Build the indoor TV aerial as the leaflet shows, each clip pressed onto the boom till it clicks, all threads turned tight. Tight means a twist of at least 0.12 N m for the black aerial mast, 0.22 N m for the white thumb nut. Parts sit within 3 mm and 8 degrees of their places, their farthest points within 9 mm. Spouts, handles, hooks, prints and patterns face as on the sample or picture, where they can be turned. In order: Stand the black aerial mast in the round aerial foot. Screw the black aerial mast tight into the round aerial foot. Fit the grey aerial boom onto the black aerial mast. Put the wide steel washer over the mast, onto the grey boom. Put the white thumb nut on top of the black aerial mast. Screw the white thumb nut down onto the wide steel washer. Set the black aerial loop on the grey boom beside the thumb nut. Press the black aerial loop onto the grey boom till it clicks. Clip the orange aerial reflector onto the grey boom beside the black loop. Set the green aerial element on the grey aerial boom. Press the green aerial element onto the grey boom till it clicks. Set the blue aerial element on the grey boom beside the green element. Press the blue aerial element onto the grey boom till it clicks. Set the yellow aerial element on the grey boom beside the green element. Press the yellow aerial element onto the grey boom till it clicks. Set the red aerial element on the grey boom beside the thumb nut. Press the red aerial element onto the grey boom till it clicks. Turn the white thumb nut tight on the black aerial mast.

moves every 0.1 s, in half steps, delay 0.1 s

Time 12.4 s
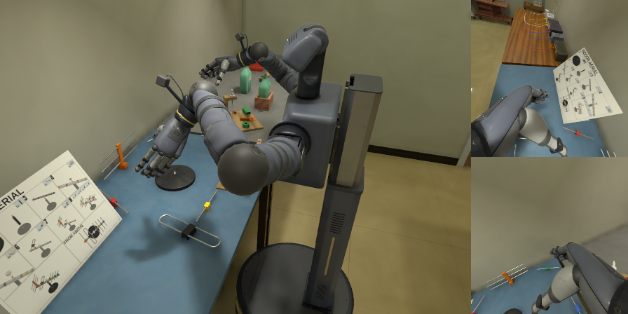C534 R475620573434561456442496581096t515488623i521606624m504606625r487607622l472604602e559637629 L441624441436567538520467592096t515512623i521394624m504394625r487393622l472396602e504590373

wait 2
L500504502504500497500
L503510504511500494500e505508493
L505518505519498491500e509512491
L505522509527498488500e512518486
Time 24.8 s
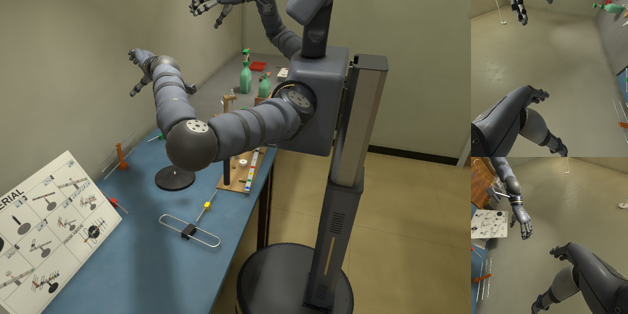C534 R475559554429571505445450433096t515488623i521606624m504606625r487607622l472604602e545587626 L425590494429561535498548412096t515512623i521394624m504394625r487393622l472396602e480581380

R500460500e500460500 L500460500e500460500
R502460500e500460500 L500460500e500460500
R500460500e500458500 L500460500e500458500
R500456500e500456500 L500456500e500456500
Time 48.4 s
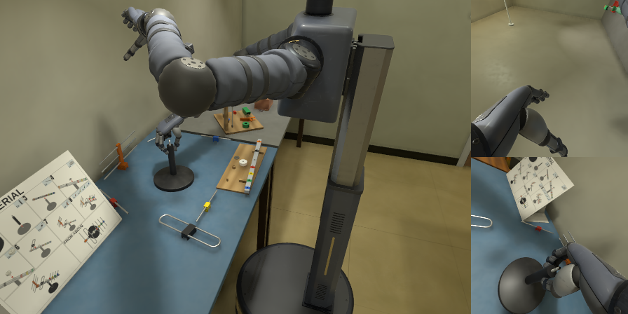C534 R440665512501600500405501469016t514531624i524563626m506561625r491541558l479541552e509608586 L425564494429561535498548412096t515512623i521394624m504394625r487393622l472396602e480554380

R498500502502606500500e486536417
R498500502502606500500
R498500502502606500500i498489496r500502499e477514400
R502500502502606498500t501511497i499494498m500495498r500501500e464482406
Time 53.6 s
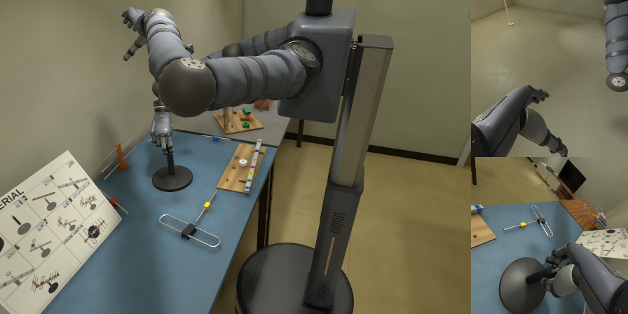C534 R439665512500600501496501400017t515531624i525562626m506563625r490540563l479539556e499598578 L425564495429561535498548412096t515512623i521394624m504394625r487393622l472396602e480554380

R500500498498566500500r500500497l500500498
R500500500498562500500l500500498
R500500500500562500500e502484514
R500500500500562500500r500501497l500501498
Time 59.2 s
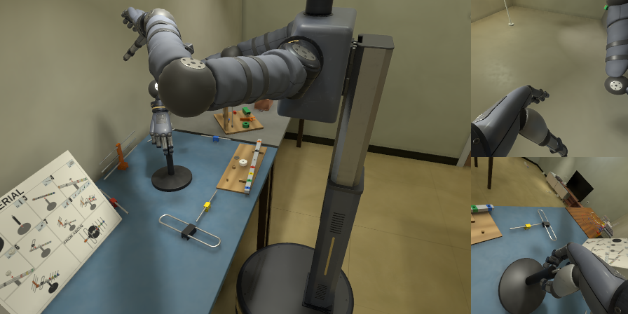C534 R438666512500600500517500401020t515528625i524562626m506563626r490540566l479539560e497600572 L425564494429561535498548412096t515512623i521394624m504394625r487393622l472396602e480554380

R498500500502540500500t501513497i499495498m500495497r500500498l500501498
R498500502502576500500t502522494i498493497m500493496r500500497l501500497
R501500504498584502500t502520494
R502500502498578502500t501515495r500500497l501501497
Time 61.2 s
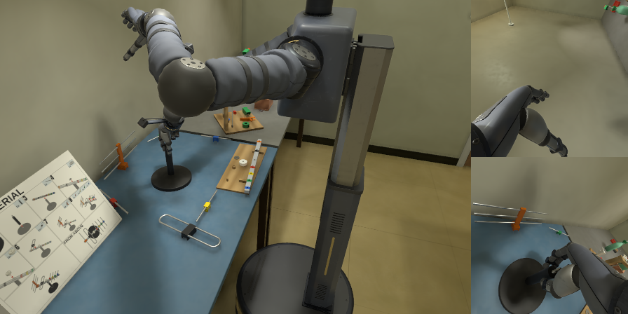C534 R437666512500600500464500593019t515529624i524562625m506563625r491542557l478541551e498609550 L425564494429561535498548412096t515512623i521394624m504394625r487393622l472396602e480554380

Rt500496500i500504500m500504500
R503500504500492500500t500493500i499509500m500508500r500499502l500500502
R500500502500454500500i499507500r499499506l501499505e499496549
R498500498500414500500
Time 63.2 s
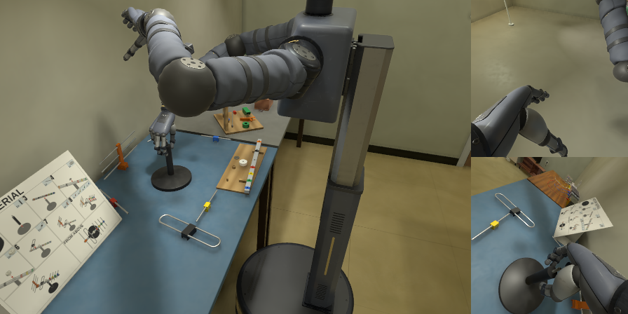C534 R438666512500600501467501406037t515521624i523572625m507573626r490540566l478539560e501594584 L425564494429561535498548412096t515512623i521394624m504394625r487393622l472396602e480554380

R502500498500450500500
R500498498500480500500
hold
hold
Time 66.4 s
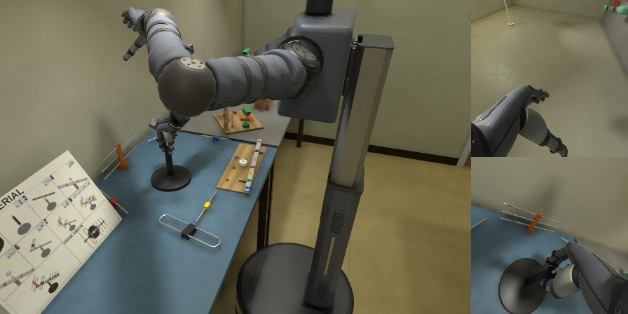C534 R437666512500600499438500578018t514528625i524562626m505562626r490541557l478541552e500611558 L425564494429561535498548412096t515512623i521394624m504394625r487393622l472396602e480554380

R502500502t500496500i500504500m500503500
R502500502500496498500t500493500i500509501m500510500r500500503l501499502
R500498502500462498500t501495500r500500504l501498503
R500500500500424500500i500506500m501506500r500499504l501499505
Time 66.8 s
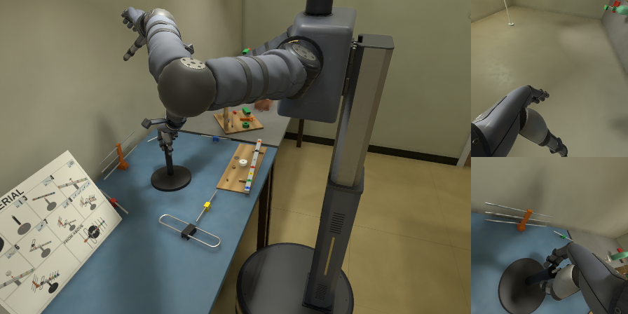C534 R437666512500600500446500584028t514524624i524566625m505567626r491540558l478540553e499610555 L425564494429561535498548412096t515512623i521394624m504394625r487393622l472396602e480554380

R500500502500402500500r499501504
R502500502500398500500r499501504
R502498502498398500500r500501503l500500502
R502500500498398498500r500500502e516464581
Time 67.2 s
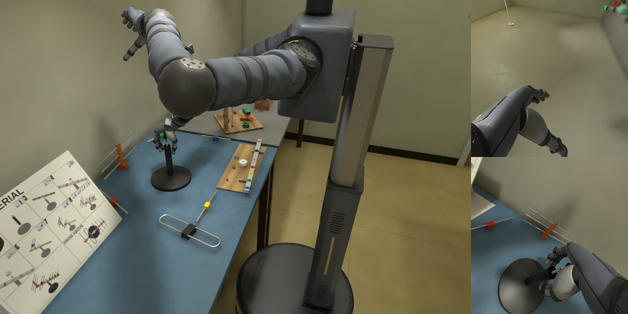C534 R437666512500600501406500535037t515521624i524572625m506573626r490540564l479539558e502607573 L425564494429561535498548412096t515512623i521394624m504394625r487393622l472396602e480554379

R500500500500398498500
R500500498498400498500
R500498500498414500500e495448531
R498498502498428500500
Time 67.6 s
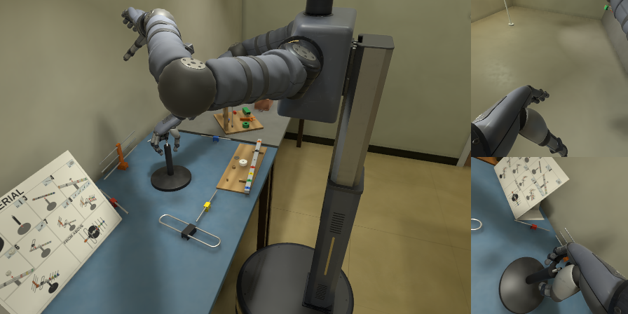C534 R438666511501600501408501461037t515521624i524572625m506573626r490540566l479539559e504599586 L425564494429561535498548412096t515512623i521394624m504394625r487393622l472396602e480554380

R500498500498436500500
R498498500498440500500
R498498500500440500500
R500500500500440500500
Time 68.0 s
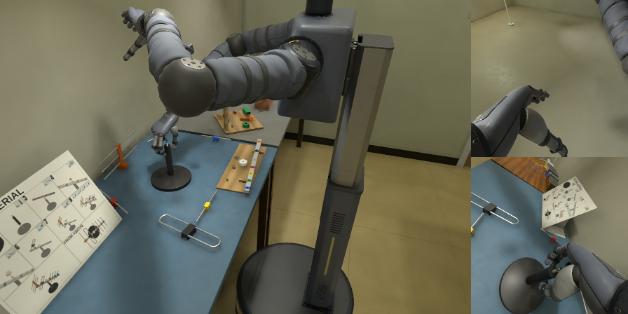C534 R438666512500600501437501422037t515521624i524572625m506573626r490540566l479539559e501591588 L425564494429561535498548412096t515512623i521394624m504394625r487393622l472396602e480554380

R502500500498436498500e502544471
R502500500498426498500
R502500500500414500500
R500500498500410502500
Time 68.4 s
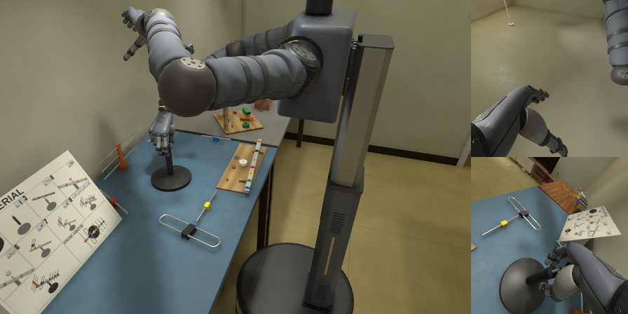C534 R438666512501600500481500402037t515521624i524572625m506573626r490540566l479539559e501598581 L425564494429561535498548412096t515512623i521394624m504394625r487393622l472396602e480554380

R500500498500410500500
R500500500500430500500
R500498500500466500500
hold
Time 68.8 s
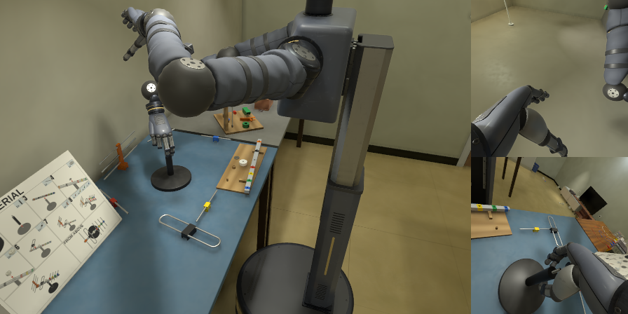C534 R438666511500600500540500408037t515521624i524572625m506573626r490540566l479539559e494598561 L425564494429561535498548412096t515512623i521394624m504394625r487393622l472396602e480554380

hold
R501500504
R500500502500498502500t500505500i500495500m500494500
R500500500500494502500
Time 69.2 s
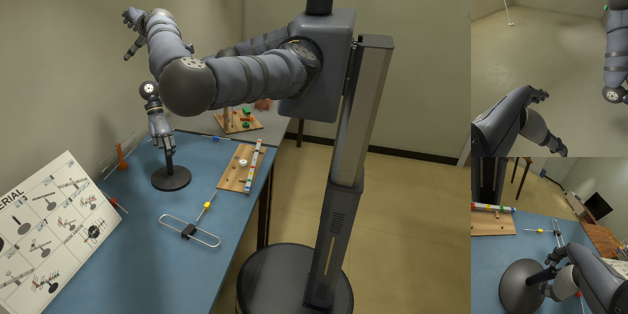C534 R438666512500600500544500410037t515521624i524572625m506573626r490540566l479539559e493597559 L425564495429561535498548412096t515512623i521394624m504394625r487393622l472396602e480554380

R498498500500494502500t500505500m500494500
Rt500505500i500495500m500494500
R500500502t500504500i500495500m500494500
Rt500504500m500494500
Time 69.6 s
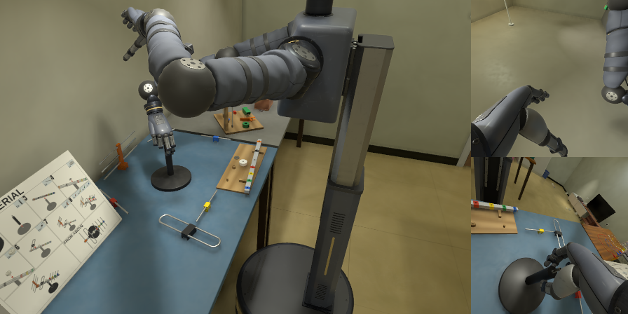C534 R437666512499600500547501412025t515526624i524567625m506566626r490540566l479539559e493597558 L425564494429561535498548412096t515512623i521394624m504394625r487393622l472396602e480554380

Rt500504500i500495500m500499499
Rt500499500i500495500
R500502502500518500500i500497500e502500530
R500504500500554500500t500509498i499497499m500493498r500500499
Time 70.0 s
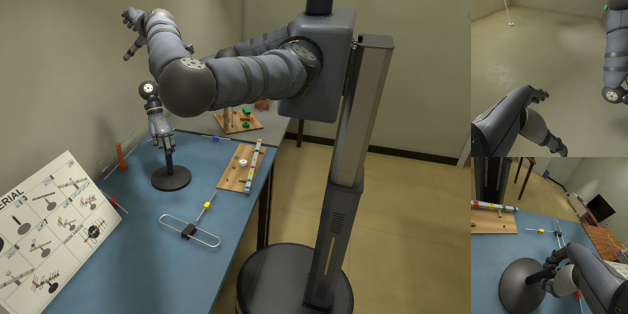C534 R437666512499600500545501411020t515528625i524562626m507564625r490540566l479539559e493597558 L425564494429561535498548412096t515512623i521394624m504394625r487393622l472396602e480554380

R500504502500580500500t501519495i498495498m499490497r500500497l501501498
R500502502500590500500t502525492i498490496m499487496e535502600
R500504502500590500500t503523492i498489496m499487495r500500497l501501497
R500504500498580500500r500500497
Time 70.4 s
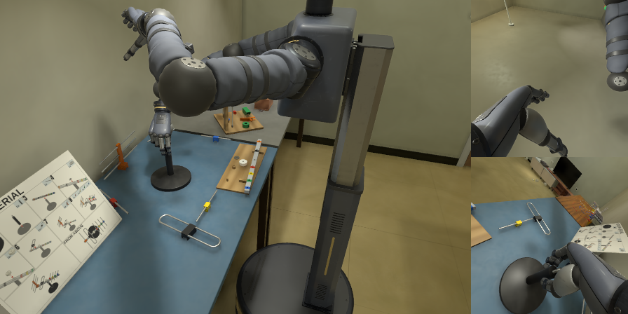C534 R437666512500600501490501401016t515530624i524561625m506563626r490540563l479540557e499598577 L425564495429561535498548412096t515512623i521394624m504394625r487393622l472396602e480554379

R500502500498570500500l500500498
R500502500500566500500r500500497l500500498e512492528
R500504500500566500500e521524517
R500504500500568500500r500501497l500501498e531558505
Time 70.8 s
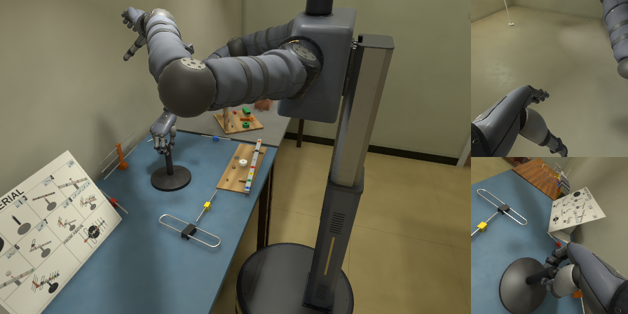C534 R438666512500600501441501419016t514530624i524561625m506562625r490540560l479540555e502595587 L425564494429561535498548412096t515512623i521394624m504394625r487393622l472396602e480554380

R498502500502558500500e530564496
R498502502502532500500t506522492r500501498l500501498
hold
R498502502500502500500t508523492i498492497m499486494r500501498l500501498
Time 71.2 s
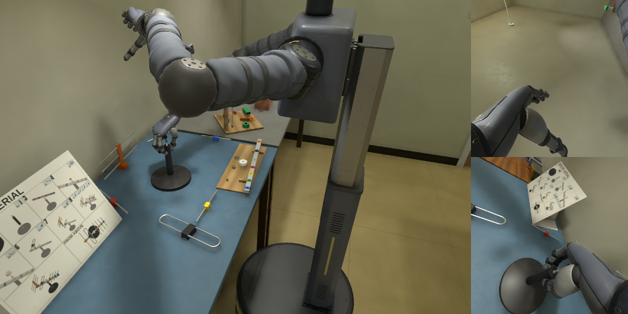C534 R438666512500600501419501441016t511530624i524559625m506563626r490541558l478541552e507605587 L425564494429561535498548412096t515512623i521394624m504394625r487393622l472396602e480554380

hold
hold
hold
hold
R500502500502540500500t509523492r499501500e512534484
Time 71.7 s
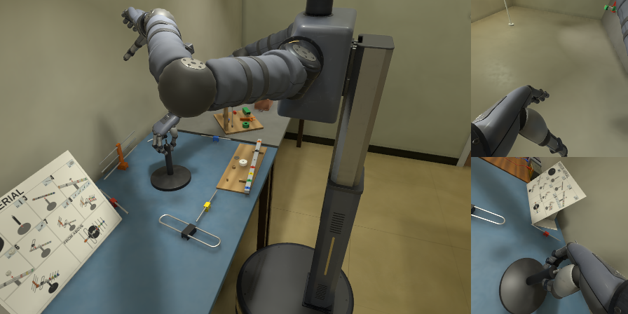C534 R437666512500600500419500442016t512530624i523560625m506562625r490542556l478542551e507605587 L425564494429561535498548412096t515512623i521394624m504394625r487393622l472396602e480554380

R500502502502580500500
R500502500500602500500
R500502498500610502500
R500500498500582502500t513523492e493528438
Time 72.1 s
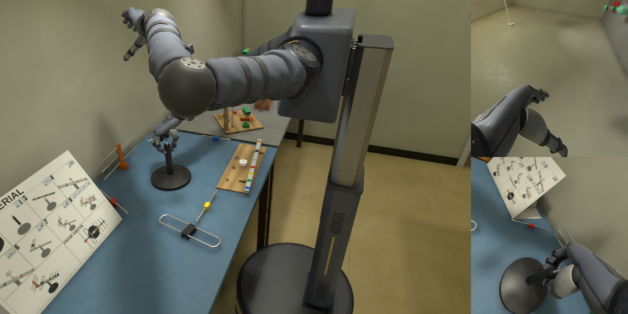C534 R437666512501600501401501484015t509530624i524559625m506563626r490543556l478542551e509614581 L425564494429561535498548412096t515512623i521394624m504394625r487393622l472396602e480554380

R500500500500538500500m500484493
Rt509522492i499495498
Rt501518494m500483492
Rt493508498i500499500m500492497
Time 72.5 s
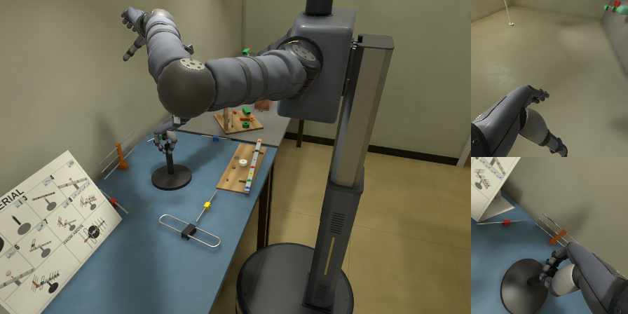C534 R437667512501600500402501521004t524539622i522554623m506561625r490543556l478542551e509617573 L425565494429561535498548412096t515512623i521394624m504394625r487393622l472396602e480554380

Rt493499501i500501500m500502501r500501499
Rt494497501i500499500m500504503
R502498498t496499501m500501502
Rt498502500i500497500m500498501
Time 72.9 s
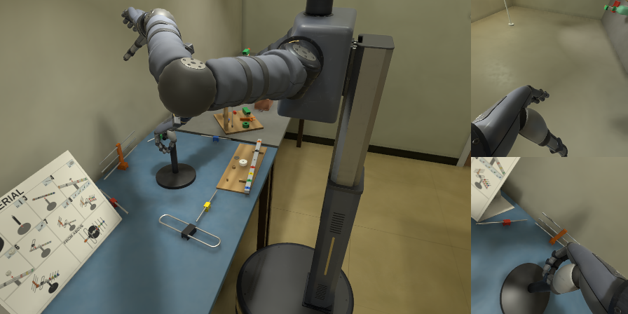C534 R437667512501600500402501521000t518543621i523556623m506554622r490543556l478542551e509617573 L425564494429561535498548412096t515512623i521394624m504394625r487393622l472396602e480554380

Rt499505498i500496499m500497499
Rt500508497i499495499m500496498
Rt500510496i499494498m500495498
Rt500512496i499493498m499494498
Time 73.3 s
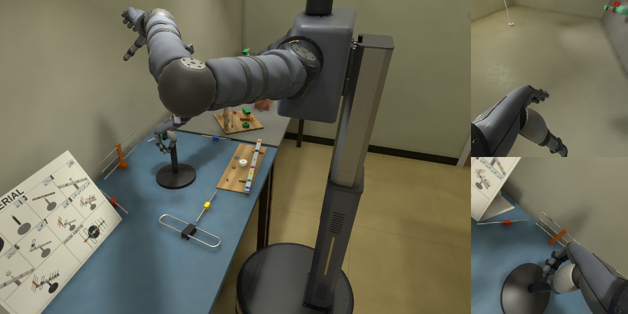C534 R437666512501600500402501521000t517544621i523554624m506551622r490543555l478542551e509617573 L425564494429561535498548412096t515512623i521394624m504394625r487393622l472396602e480554380

Rt500510496m499496499
R500500502t499505499i499496499m500498500r500501499l500501499
R498500500t500505498i499495498m500498499r500500499
R493500495t499502499i499496499m500499500
R491496491t499501500i500498499m500501500r500499500l500499501
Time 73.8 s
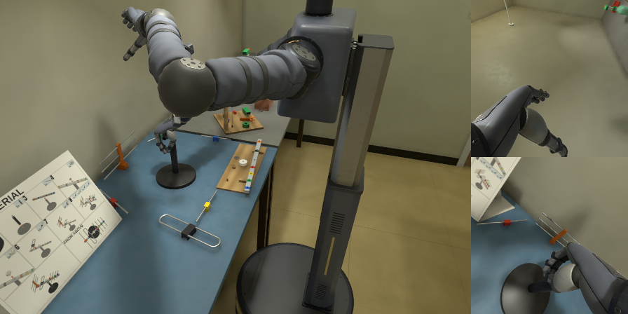C534 R437666512501600500402501521000t517545622i523554624m506550623r490544555l478543550e509617573 L425564494429561535498548412096t515512623i521394624m504394625r487393622l472396602e480554380

R493480495t499494502i500504501m501507502r500500503l500500502
R498464498t499483502i501513501m501517502r500497508l502497505
R500458500t499478502i501516501m500517501r500498509l501498505
R500458500t499482501i500515500m500516500r500499505l501498504
